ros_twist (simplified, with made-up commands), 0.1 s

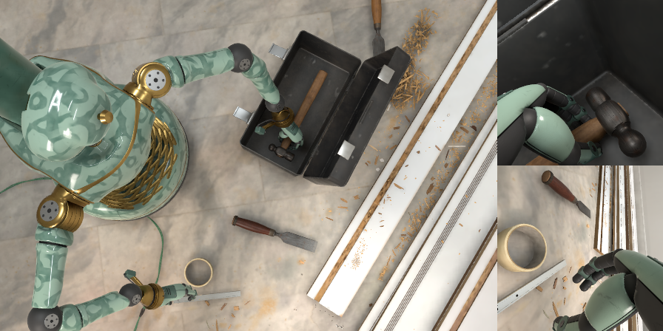R 389 -250 147, 27 -32 -91, 63 77 -8, 44, tips 13 11 104, 20 68 106, 5 67 105. L 402 308 18, -8 -25 -97, -99 -8 10, 20, tips 13 -21 105, 20 -53 105, 5 -53 104. Camera 458 14 1644, -7 10 -99, 84 54 -1

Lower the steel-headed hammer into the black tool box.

right_twist: {linear: {x: 0.000, y: 0.000, z: 0.000}, angular: {x: 0.00, y: 0.00, z: 0.00}}
right_gripper: {position: 0.045}
right_thumb: {thumb_x: 0.000, thumb_y: 0.000, thumb_z: 0.000}
right_index: {index_x: 0.000, index_y: 0.000, index_z: 0.000}
right_middle: {middle_x: 0.000, middle_y: 0.000, middle_z: 0.000}
left_twist: {linear: {x: -0.002, y: -0.001, z: -0.005}, angular: {x: 0.00, y: 0.00, z: 0.00}}
left_gripper: {position: 0.025}
left_thumb: {thumb_x: 0.000, thumb_y: 0.016, thumb_z: 0.001}
left_index: {index_x: 0.003, index_y: -0.015, index_z: 0.001}
left_middle: {middle_x: 0.000, middle_y: -0.016, middle_z: -0.001}
